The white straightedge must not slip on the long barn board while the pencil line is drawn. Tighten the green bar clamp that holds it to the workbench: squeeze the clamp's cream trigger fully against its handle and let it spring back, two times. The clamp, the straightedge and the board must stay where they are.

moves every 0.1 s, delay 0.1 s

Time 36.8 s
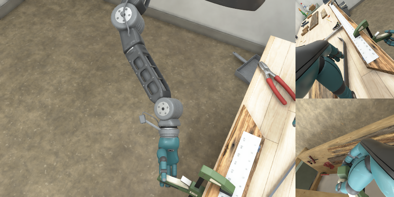C554 R511712330493493400510599492028t513515624i521557622m504560621r488562620e482667459 L595645355499600500547500588096t515512623i521394624m504394625r487393622e686606422

R498504508t500499500i500501500m500501500
R499495506t500497499i500503500m500503500r500502499
R499486502t501497499i500505500m500506500r500505500
R499483499t502494499i500521502m500519503r500514502
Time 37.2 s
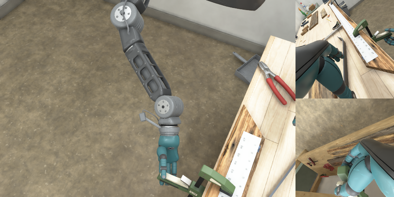C554 R511711331492496400510599495039t513507624i521562623m504562621r488564620e481666459 L595645356500600501547500588096t515512623i521394624m504394625r487393622e686606422

R500483498t502493500i500529502m500525504r500520502
R500486497t503494500i500529500m500525502
R499493498t502498500i500518499r500514500
R500497500t501502501i500501500m500504500
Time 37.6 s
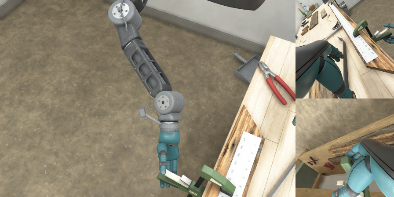C554 R511705331492496400510599495076t515500624i521594625m504589625r488584622e480663459 L595645355500600500547500588096t515512623i521394624m504394625r487393622e686605422

Rt500504501i500494501
R500500500i500493501
Rm500498500
Rt500504500i500494500m500495500r500495500
